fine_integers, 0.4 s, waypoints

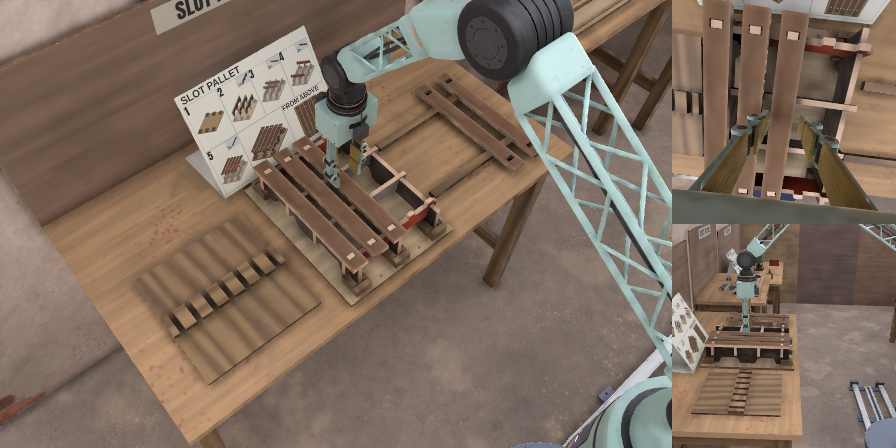R 927 -14 951, 1 0 -100, -1 -100 0, 54. Base. Camera 185 649 2171, 43 -37 -83, -64 -76 1
92713,-1423,95109,31378,-154,93,5430,0,0,0

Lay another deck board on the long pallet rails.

92660,-16120,95250,31396,-169,20,5429,-4,8,-2
